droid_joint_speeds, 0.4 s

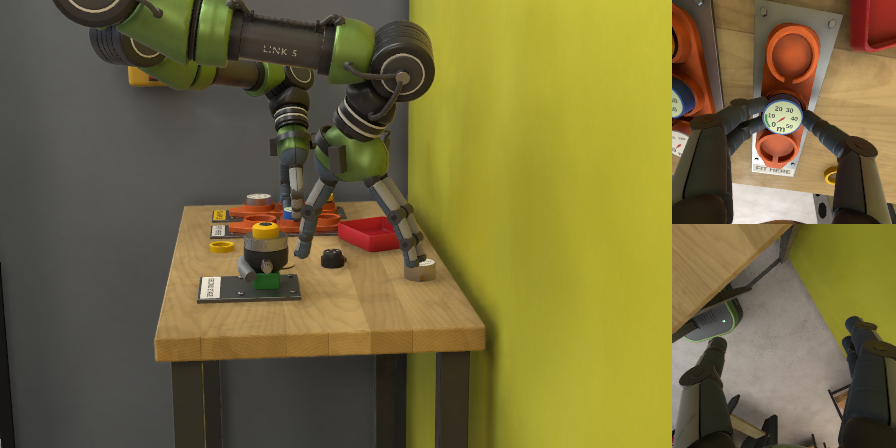R joints -16 43 38 18 -113 29, 615 -38 139, 6 1 -100, 98 -20 6, 126, tips 0 -75 146, 12 74 147, -12 74 147. L joints 59 18 61 31 -102 53, 356 576 40, 0 5 -100, 37 -93 -4, 34, tips 0 26 144, 12 -25 145, -12 -25 145. Torso joints 815. Base. Camera 911 -1303 481, -24 94 -23, 97 25 -1

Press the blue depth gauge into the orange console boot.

[0.01, -0.04, 0.09, 0.00, -0.04, 0.01, 0.00, 0.000, 0.000, 0.000, 0.000, 0.000, 0.000, 0.000, 0.000, 0.000, 0.01, -0.07, 0.24, 0.02, -0.14, 0.08, 0.85, 0.000, 0.000, 0.000, 0.000, 0.000, 0.000, 0.000, 0.000, 0.000, 0.000, 0.000, 0.000, 0.000]
